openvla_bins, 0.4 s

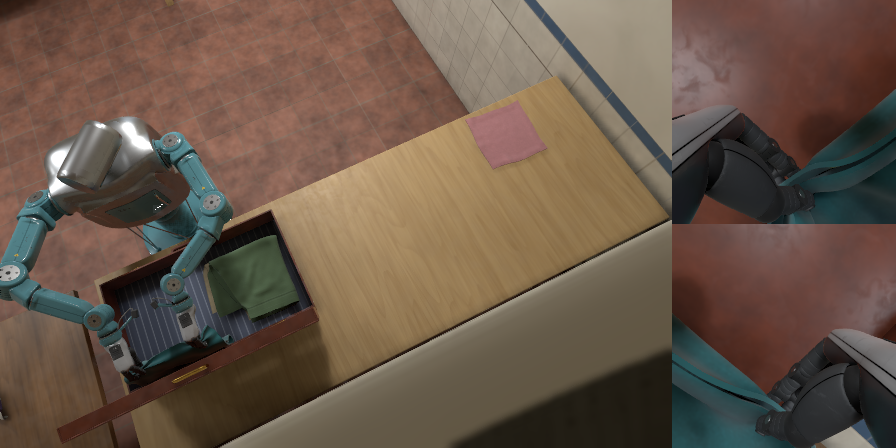R -623 472 1381, 22 67 71, 37 61 -70, 7, tips 17 28 125, 21 50 126, 3 50 127. L -439 388 1404, 22 67 71, -37 -62 70, 7, tips 19 -27 126, 22 -50 126, 3 -49 126. Base. Camera 1602, -4 -34 -94

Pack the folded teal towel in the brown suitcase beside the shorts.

121 118 140 128 128 128 0 128 128 128 128 128 128 128 128 128 122 118 141 128 128 128 0 128 128 128 128 128 128 128 128 128 128 128 128
